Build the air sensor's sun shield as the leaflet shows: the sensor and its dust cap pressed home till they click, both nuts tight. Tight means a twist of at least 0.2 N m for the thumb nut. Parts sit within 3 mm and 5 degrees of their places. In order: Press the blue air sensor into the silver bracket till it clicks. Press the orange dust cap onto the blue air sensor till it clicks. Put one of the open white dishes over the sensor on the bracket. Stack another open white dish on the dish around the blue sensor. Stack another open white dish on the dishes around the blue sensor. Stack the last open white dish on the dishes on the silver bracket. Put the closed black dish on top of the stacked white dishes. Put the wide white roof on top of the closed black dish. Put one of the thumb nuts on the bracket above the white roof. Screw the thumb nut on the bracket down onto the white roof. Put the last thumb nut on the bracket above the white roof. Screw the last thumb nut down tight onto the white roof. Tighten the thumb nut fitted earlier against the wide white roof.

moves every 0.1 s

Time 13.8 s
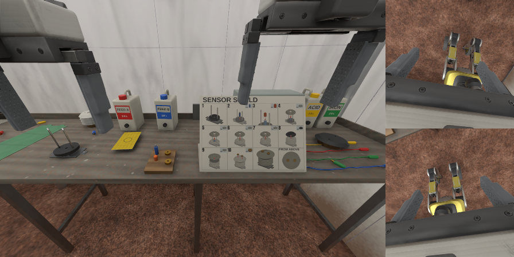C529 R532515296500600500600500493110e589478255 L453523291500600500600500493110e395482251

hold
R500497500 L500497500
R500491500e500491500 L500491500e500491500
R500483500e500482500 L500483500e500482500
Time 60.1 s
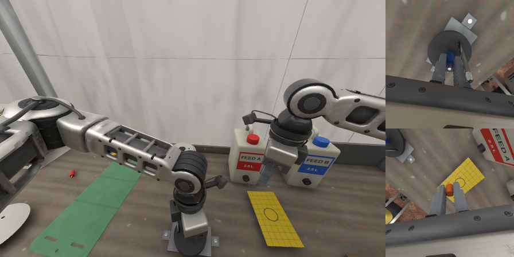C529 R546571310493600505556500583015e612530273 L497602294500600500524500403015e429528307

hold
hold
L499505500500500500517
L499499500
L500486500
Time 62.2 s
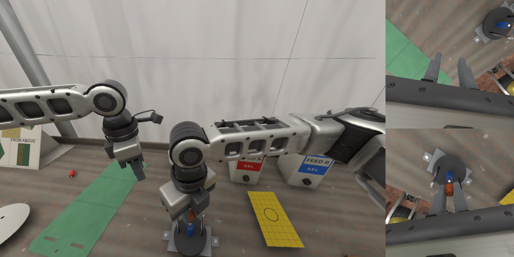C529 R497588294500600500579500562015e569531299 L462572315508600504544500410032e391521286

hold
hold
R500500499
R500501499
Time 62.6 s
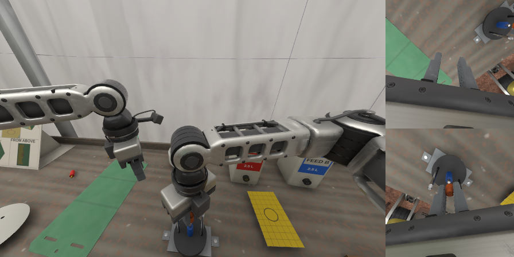C529 R497589294500600500579500562015e569532299 L462572315507600504544500410032e391521286

R499508499
R499514498
R500514499
R500511500
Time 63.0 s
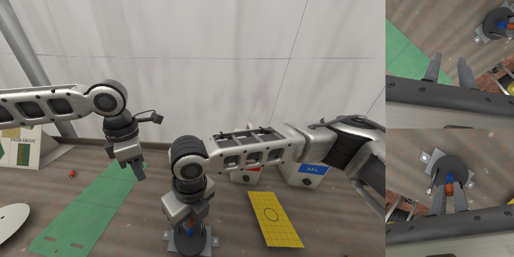C529 R497594293500600500578500562015e569534299 L462572315507600504544500410032e391521286

R500509500
R500508500
R500508499
R501508499
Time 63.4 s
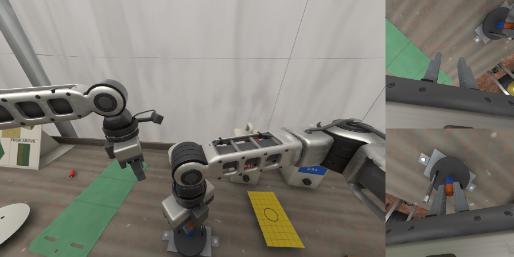C529 R497597294500600500579500562015e569536299 L462572315507600504544500410032e391521286

R501508499
R501511499
R501511499499500499500
hold
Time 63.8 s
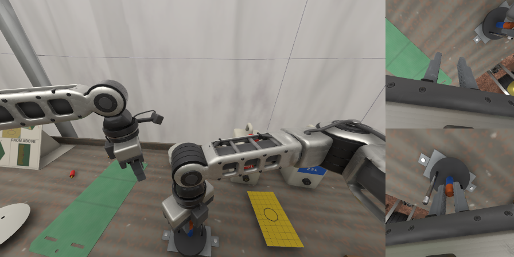C529 R497597294500600501579500562015e568537300 L462572315507600504544500410032e391521286

hold
hold
R501505499499500499517 L500500501
R501499499
R499483500e501489500
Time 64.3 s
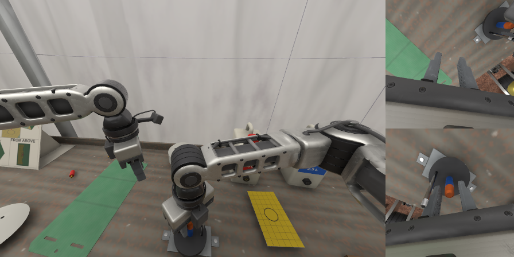C529 R497598293501600500579500562032e568537299 L462572315507600504544500410032e391521286

R499469500e500480499
R500459502e502475498 L500501501e500499500
R500454507500498501540 L501502506500501499540
R501465523502494503540 L504504518501505498540
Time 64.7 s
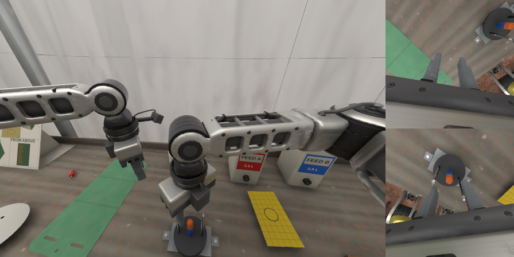C529 R497582295500600500578500563061e569528299 L462572316508600504543500410046e392521286

R502484540503491504540 L506510531501508497540
R503499552503489505538 L507512539501510496538
R503507554503487505500 L507512541501510495500
R503511554504487506500 L508512541501511495500e515508514
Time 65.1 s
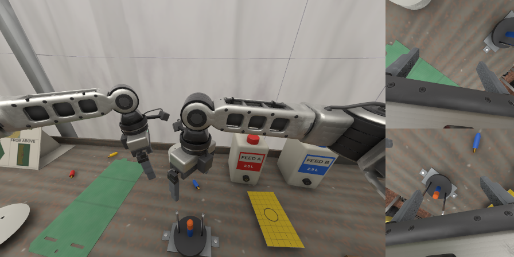C529 R498579314493600503567502574110e572530298 L465577331514599503531499405110e396525291

R502511554505487506500 L508512541501511495500e518507515
R502511554505488506500 L508512542501510495500
R502511554504488506500e493508502 L508512541502510495500
R501511554504487506500 L507512541502511495500
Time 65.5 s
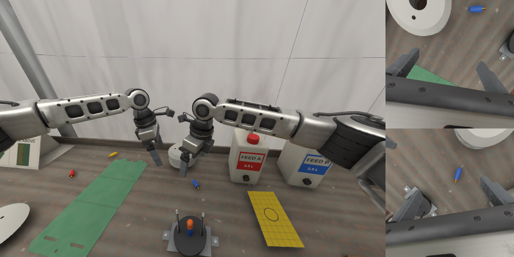C529 R499583337483598507552503585110e571534299 L469581349522598502515498401110e405528298

R502510553505487505500 L507512541502511495500e528511517
R502510551505488505500 L508511540501510496500e533509516
R501510549504489505500 L507511537502509496500e535508515
R500510539503491504500 L506510529501508497500e532510510
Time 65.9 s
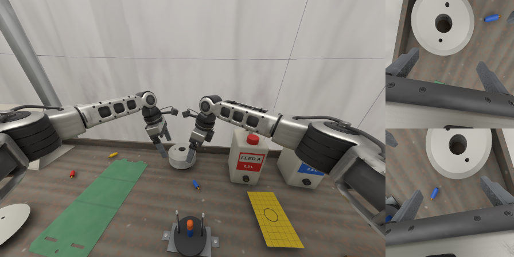C529 R500588359474596508535502594110e562538301 L472587366528596499500499400110e419534305

R499505527503494503500 L504506521501505498500e526508508
R500502514502497502500 L502502510501502499500e514503504
L500501503501501499500
hold
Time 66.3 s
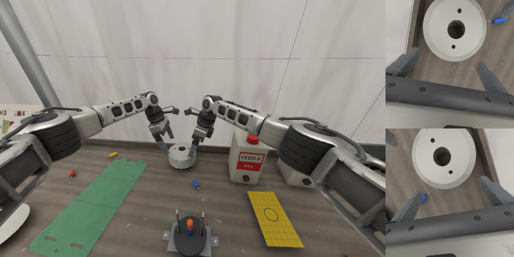C529 R501589367471595508530501595110e555539301 L473589371531595498494500400110e426536307

hold
R501507498501500500473 L498506500500500500473
R503514497 L495513500
R503517498 L495517500
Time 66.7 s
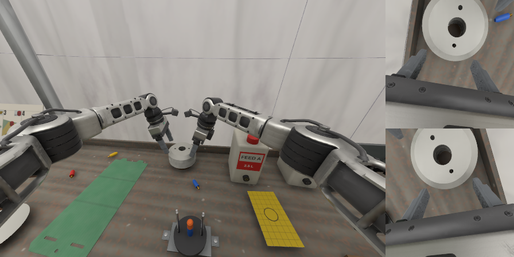C529 R501592366471595509530500595083e557541301 L472591372531595498494500400083e425537307

R501516499 L497517500
R499515500 L500515499
R498512501 L502512499
R495507501 L505507500
